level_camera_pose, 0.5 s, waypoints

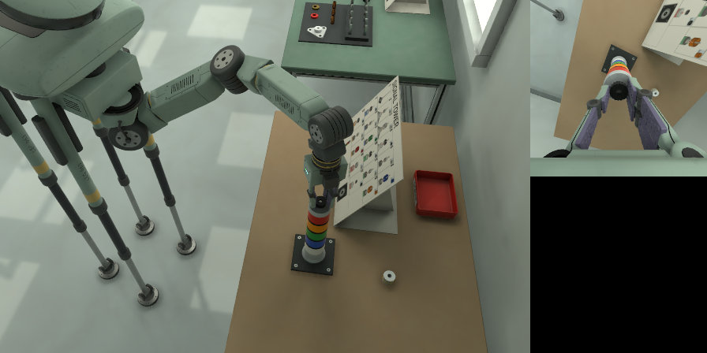R 116 864 617, 0 100 0, 97 0 26, 28. Base. Camera 1147, -2 78 62, 100 2 0
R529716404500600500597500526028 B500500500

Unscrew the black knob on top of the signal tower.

R529716404500600500592499462038
